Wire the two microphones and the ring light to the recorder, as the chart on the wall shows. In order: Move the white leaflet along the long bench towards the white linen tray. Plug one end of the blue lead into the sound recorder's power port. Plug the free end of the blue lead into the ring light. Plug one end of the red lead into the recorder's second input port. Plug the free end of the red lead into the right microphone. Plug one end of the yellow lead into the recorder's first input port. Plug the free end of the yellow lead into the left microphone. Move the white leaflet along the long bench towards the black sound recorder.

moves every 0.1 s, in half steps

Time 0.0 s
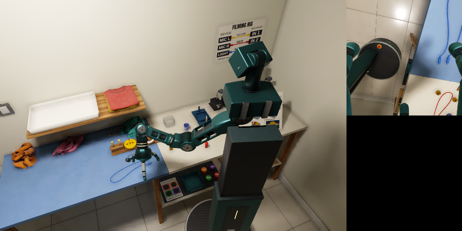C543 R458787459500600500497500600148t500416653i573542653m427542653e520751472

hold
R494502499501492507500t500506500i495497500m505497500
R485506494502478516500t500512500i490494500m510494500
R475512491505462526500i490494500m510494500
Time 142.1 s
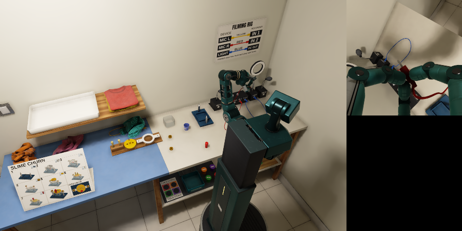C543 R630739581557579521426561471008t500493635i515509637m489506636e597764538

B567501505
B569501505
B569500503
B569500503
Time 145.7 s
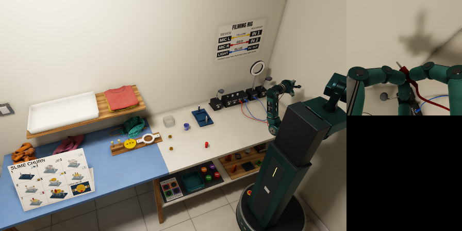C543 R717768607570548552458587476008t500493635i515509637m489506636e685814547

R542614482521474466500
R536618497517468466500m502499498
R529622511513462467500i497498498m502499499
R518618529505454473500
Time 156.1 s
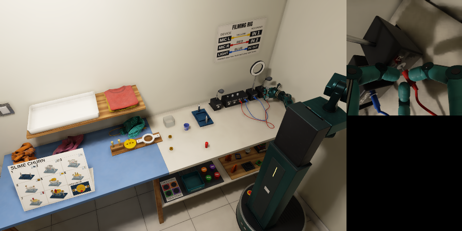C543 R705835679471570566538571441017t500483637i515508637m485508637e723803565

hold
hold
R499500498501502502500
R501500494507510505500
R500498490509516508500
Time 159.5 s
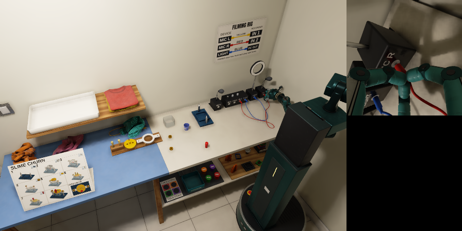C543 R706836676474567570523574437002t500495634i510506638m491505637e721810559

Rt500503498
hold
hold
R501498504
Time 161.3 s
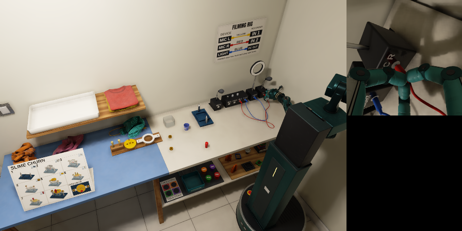C543 R706836677474567569524574437002t500495633i510506637m490506636e722808561

R490496523
R490496523t500502499i489494493m511493494
Rt500500501i493496496m508495497
hold
hold
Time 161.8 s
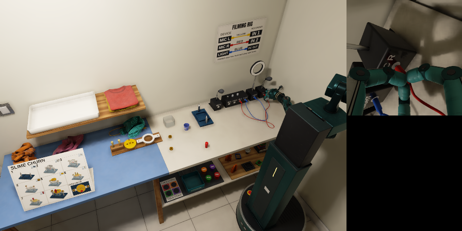C543 R707836677474567569524574437003t500495633i510506636m489506635e722808561

R489496519
R490498516
hold
R488500517
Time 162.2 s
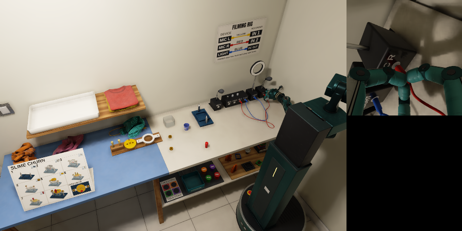C543 R706836677474567570524574438003t500495633i510506636m489506635e722808561

hold
hold
R490500516i493496497
R490500516
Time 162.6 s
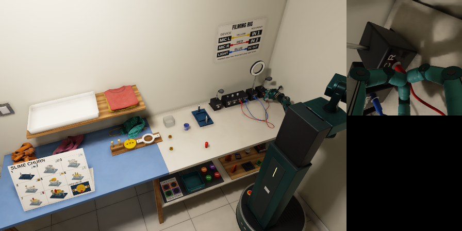C543 R706837678474567570524574438003t500495633i510506637m489506636e721808561

Rm508495497
Ri493496496
hold
hold
R497498502t500499501i494497497m507496497
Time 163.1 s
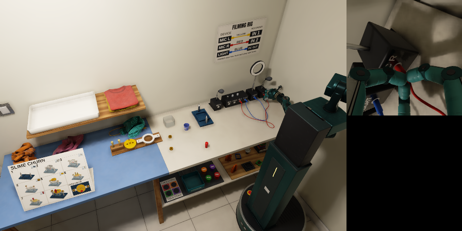C543 R705837678474567570524574438003t500495634i510506637m490506637e721807562

R499498498501500502500t500494502i499499498m502499498
R499498498504500502500t500489503i504502499m496502499
R500496497507500502500t500488503i506503499m494503499
R501490494507500502500t500491501i506504500m493504500
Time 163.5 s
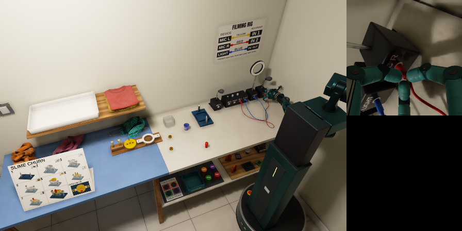C543 R705836678473564572523577440012t500485637i513507636m488507636e721809560

R504488492504500502500i504502500m496502500
R504484489t500499499
R505478486
R506466482
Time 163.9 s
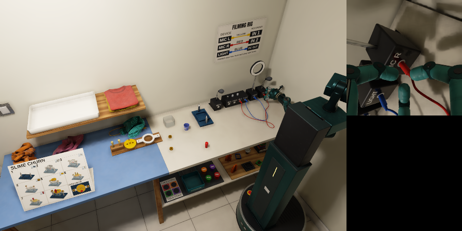C543 R706832676473563573522578441021t500481636i516509636m484509636e722812557

R508458478
R506472485
R503490495
hold
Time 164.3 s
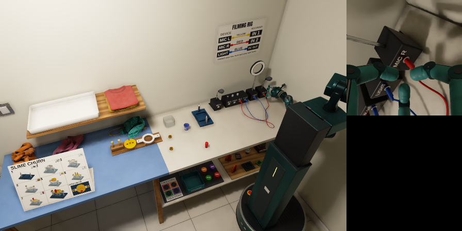C543 R707826673473563573522578441021t500482636i516509636m484509636e722814555

hold
R494496479505502506500t500498500i501501500m498501500
R487490454511502514500
R481476431517500522500
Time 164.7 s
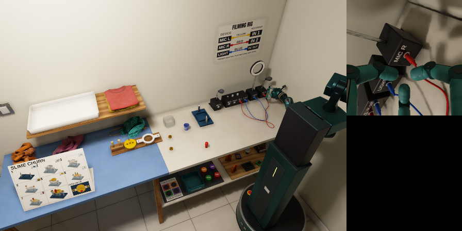C543 R706826668470559575518581444023t500480636i517510636m483510636e722819550

R480460416522500528500
R482450412522500531500
R483446414521500530500
R485446413521500530500
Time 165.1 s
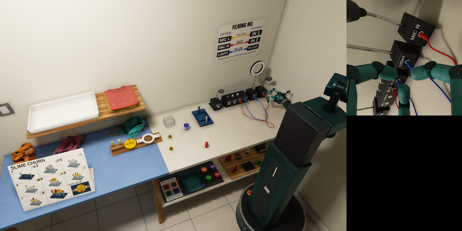C543 R702816652461541583501590456024t500480636i517510636m482510636e720831532

R485446415518500529500
R489452427515500526500
R490462442513500520500
R492472458510500515500
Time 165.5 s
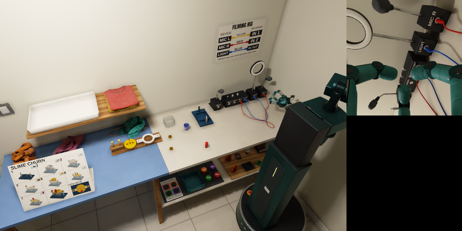C543 R699804633455520587481593469024t500480636i517510636m482510636e719837518

R495480471506500511500
R498488484
R499496496
hold
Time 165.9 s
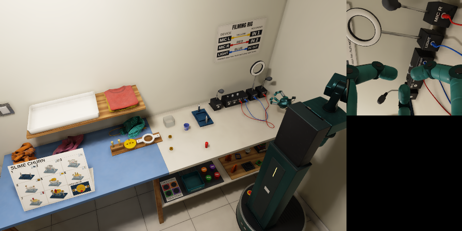C543 R699801629454516588477593471024t500480636i517510636m482510636e719838515

hold
hold
B497500500
B490500499
B483500498
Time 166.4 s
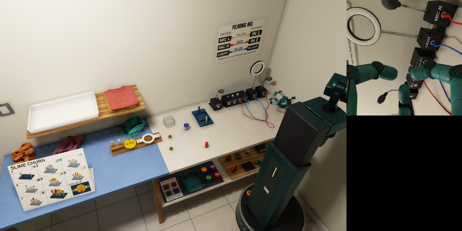C543 R698801629454516588477593471024t500480636i517510636m482510636e717838514

B477500497
B471500497
B464500496
B458500495
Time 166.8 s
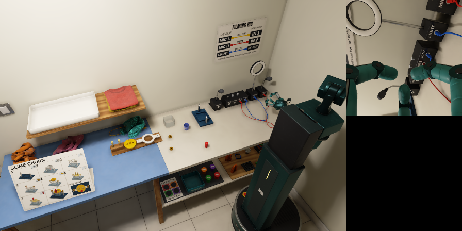C543 R687801624455516588476593471024t500480636i517510636m482510636e706838509

B453500495
B448500494
B444500494
B439501493
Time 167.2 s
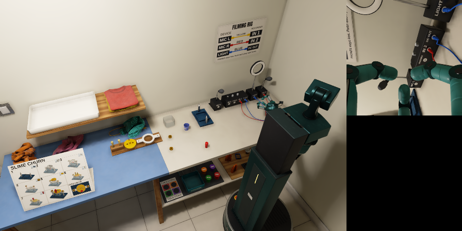C543 R668801616457516589476593472024t500480636i517510636m482510636e685838501

B436501493
B433500495
B431500495
B430501492
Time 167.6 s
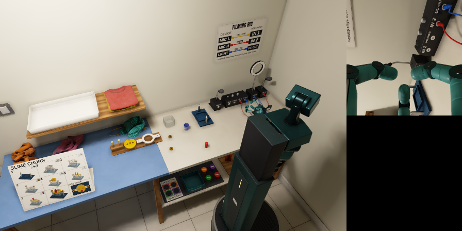C543 R646801607458516589476593472024t500480636i517510636m482510636e658838490

B429501492
B428500494
B429500494
B430501492
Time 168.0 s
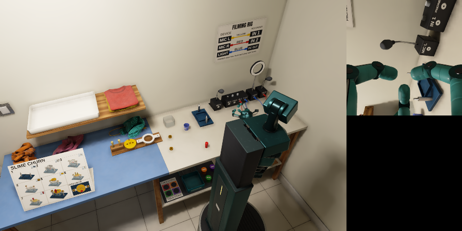C543 R616801595460516590475593473024t500480636i517510636m482510636e628838480

B432501492
B434501494
B437500495
B440500495
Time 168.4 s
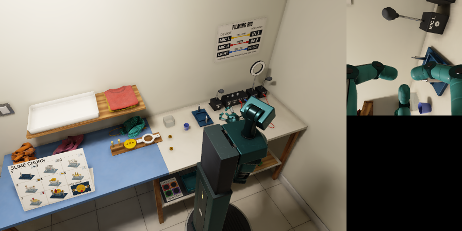C543 R595801587462516591474593473024t500480636i517510636m482510636e601838470

B444500494
B449500494
B455500495
B460500495
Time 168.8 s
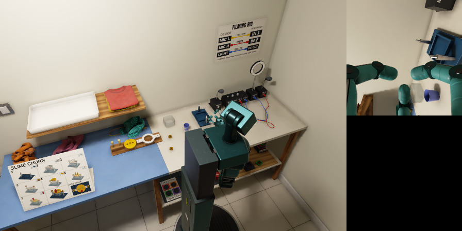C543 R571801580464516592474593474024t500480636i517510636m482510636e579838463

B466500496
B472500497
B478500498
B485500498
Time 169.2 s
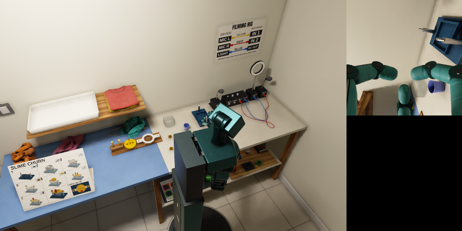C543 R560801576465516592474593474024t500480636i517510636m482510636e567838460

B492500499
B498500501
B501500506
B501500514
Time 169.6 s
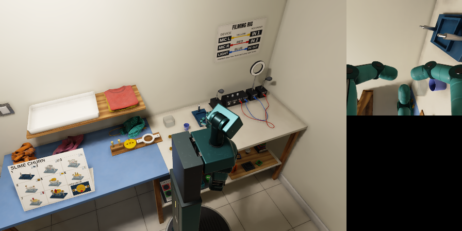C543 R558801576464516592474593474024t500480636i517510636m482510636e565838459

B500500522
B500500528
R497500500 B500500535
R498500501 B500500541
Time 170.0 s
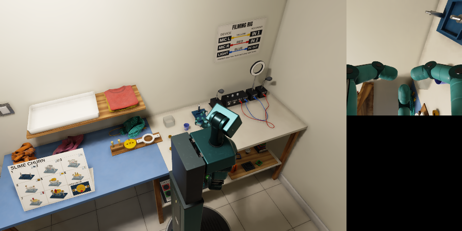C543 R549801576458516590476593472024t500480636i517510636m482510636e563838461

B500500547
B500500553
B500500558
B500500563
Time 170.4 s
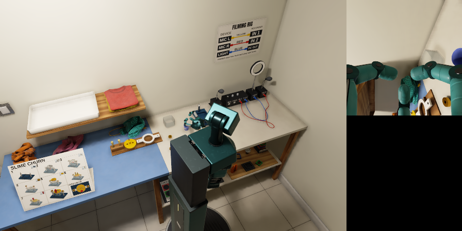C543 R523801575443516581481593468024t500480636i517510636m482510636e558838464

R499500498 B500500568
B500500572
B500500575
B500500577
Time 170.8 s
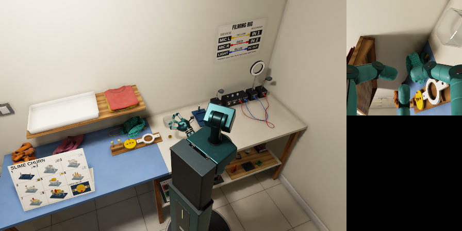C543 R493801567427516567488593465024t500480636i517510636m482510636e551838467

B500500580
B500500581
B500500583
B500500583
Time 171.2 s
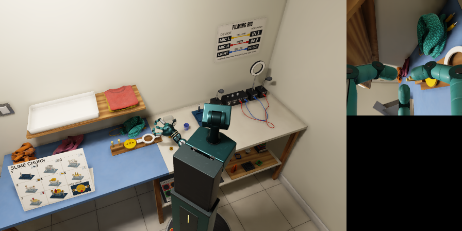C543 R461801551413516546497593463024t500480636i517510636m482510636e543838468

B500500583
B500500581
B500500580
B500500578
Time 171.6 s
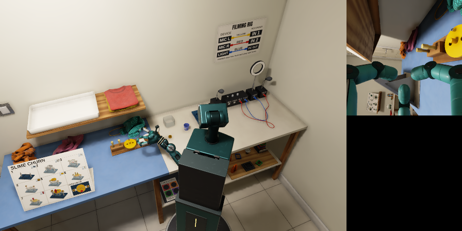C543 R435801527404516523507593464024t500480636i517510636m482510636e535838467

B500500575
B500500571
B500500566
B500500563
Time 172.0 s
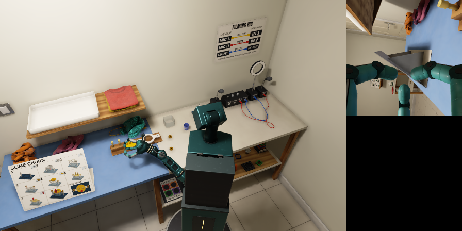C543 R417801501401516502514593466024t500480636i517510636m482510636e527838464

B500500558
B500500552
B500500545
R501500502 B500500540
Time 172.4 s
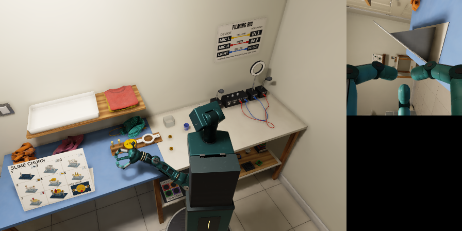C543 R408801479402516485520593469024t500480636i517510636m482510636e523838461

B500500533
B500500527
B500500519
B500500512
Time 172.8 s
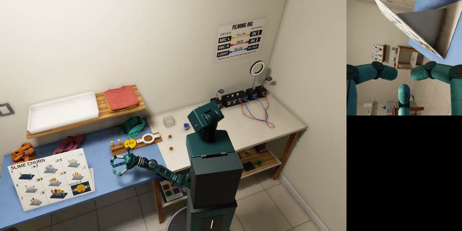C543 R404801468404516477522593471024t500480636i517510636m482510636e521838459

R500498503 B500500505
hold
R501500502
hold
hold
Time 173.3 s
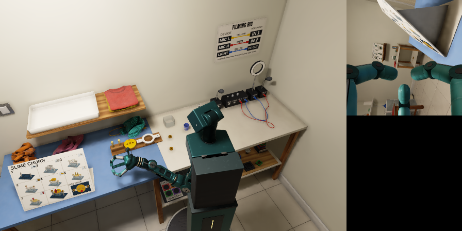C543 R404801467404516476523593471024t500480636i517510636m482510636e520838459

hold
R501490507488502504500
R503478513476506508500
R503470520463508514500
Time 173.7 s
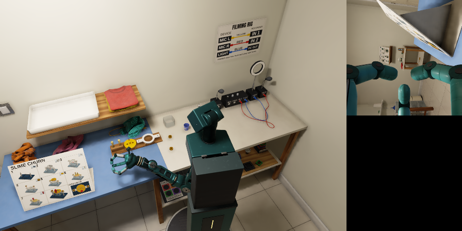C543 R404799468403511477519591462024t500480636i517510636m482510636e520838459

R503464526455508520500
R502466529453510521500
R502466529452510523500
R504466538443510532500
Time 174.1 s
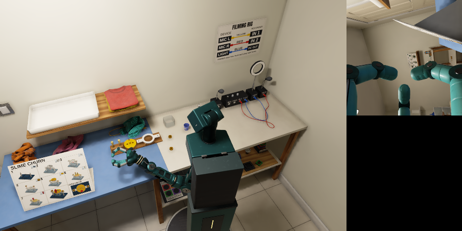C543 R405790476402485485500569428024t500480636i517510636m482510636e520838458

R504464548434510539500
R505466552430510544500
R506474553430512544500
R508480555433512547500
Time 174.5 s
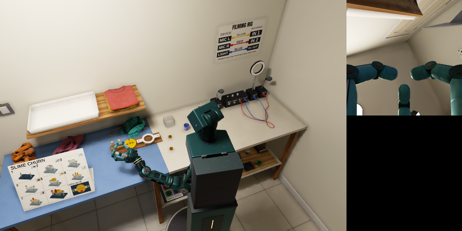C543 R406783486411455506480527406024t500480636i517510636m482510636e515837457

R507484558433512550500
R507484558434512552500
R509486557437512552500
R510492558437512552500
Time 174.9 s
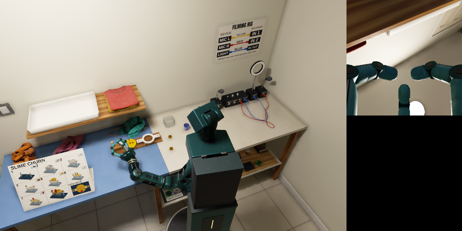C543 R409779502439435545474462411024t500480636i517510636m482510636e504832456

R511496560437512552500
R514502560438514554500
R515508562438514554500
R518516565438514554500
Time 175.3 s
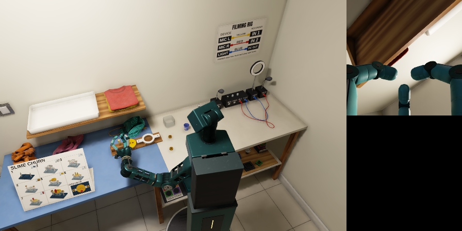C543 R413780516471446579492419442024t500480636i517510636m482510636e490824456

R521524570438514554500
R527534573438514554500
R534542575439514555500
R542550579440514557500
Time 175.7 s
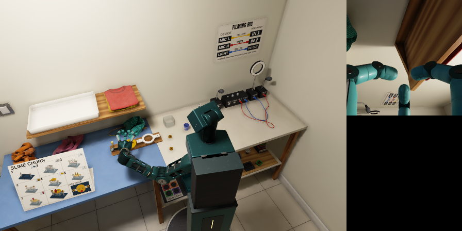C543 R420790533497482598527405484024t500480636i517510636m482510636e483818463

R548556581443514557500
R551558582444514559500
R554560582443514560500
R554556579444514562500
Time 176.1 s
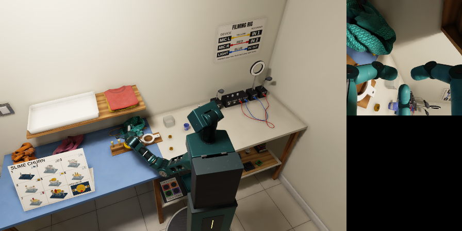C543 R431802549507521598562423512024t500480636i517510636m482510636e486817476

R558554577447514562500
R557548572446514560500
R555544571444516562500
R551536569444516559500
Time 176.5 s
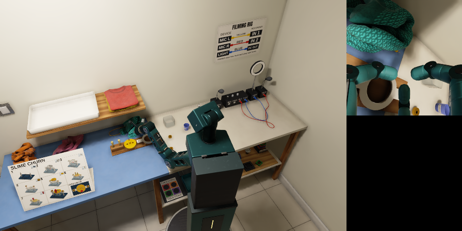C543 R444816567496565576593475526024t500480636i517510636m482510636e497818492

R549530566443514557500
R543520565442514558500
R536510563440516557500
R528498562440516557500
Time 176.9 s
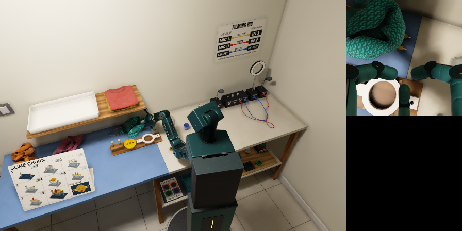C543 R453820580471585543596526513024t500480636i517510636m482510636e510814508

R520488561443514554500
R509484557451514548500
R499484547460514539500
R493486533469510529500
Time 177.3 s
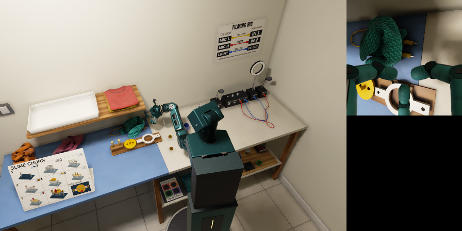C543 R454817590447583519583555490024t500480636i517510636m482510636e518804520

R493490523481506518500
R495494514492504509500
hold
hold
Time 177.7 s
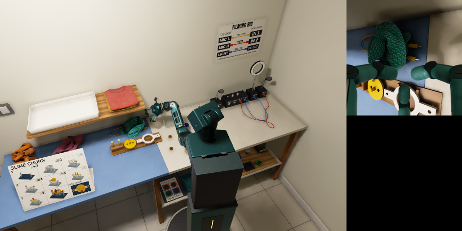C543 R453815594441579513577561482024t500480636i517510636m482510636e519801523

R500502497500500500500
hold
R500510500e500510500
R500526500e500526500
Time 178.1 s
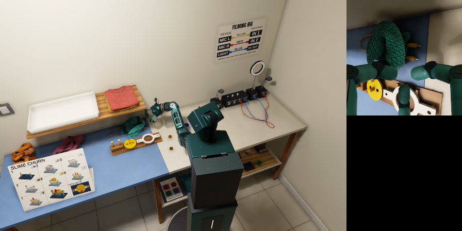C543 R453817593441579513577561482024t500480636i517510636m482510636e519802523

R500540500e500538500
R498548501e500544497
R498548501e500544497
R499542498e500542500
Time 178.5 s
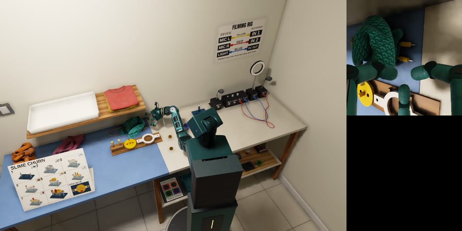C543 R452828593441579513577561482024t500480636i517510636m482510636e519811522

R502530499e498538501
R500514500e500522503
hold
hold
